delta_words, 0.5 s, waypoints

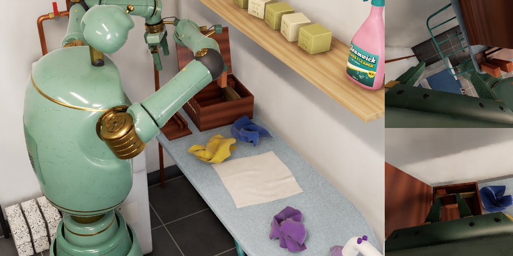R 94 945 1719, 58 75 31, 48 -1 -88, 34. L -121 984 1837, 17 98 -3, -18 0 -98, 110. Base. Camera 2016, -1 58 82, 100 1 0

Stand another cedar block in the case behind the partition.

R right 53 down 3 away 33 cw 6 close 17 L right 0 B500500500
